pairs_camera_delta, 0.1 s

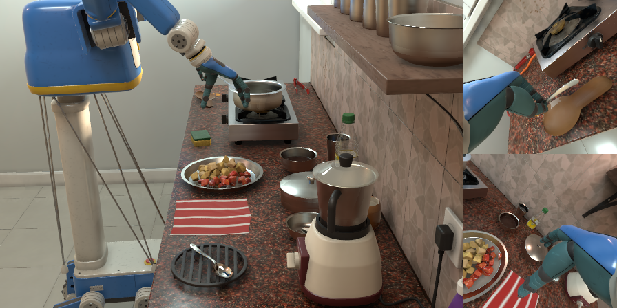R -20 -143 1571, 3 93 37, 100 -6 8, 96, tips 15 -12 123, 21 106 124, 4 106 125. L -128 -355 2616, 1 91 41, -98 9 -17, 0, tips 14 -41 124, 17 -50 125, 6 -44 67. Base. Camera 736, -3 -93 -37

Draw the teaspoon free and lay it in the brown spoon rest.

R: position x=+0 y=+3 z=-3 rotation rx=+0.3 ry=+0.0 rz=+0.0 | L: position x=+0 y=-1 z=-4 rotation rx=+0.3 ry=+0.0 rz=-0.1 grip=+1 thumb thumb_x=+2 thumb_y=-7 thumb_z=-2 index index_x=+1 index_y=+5 index_z=-2 | base forward=+0 left=+0 turn_left=+0.0
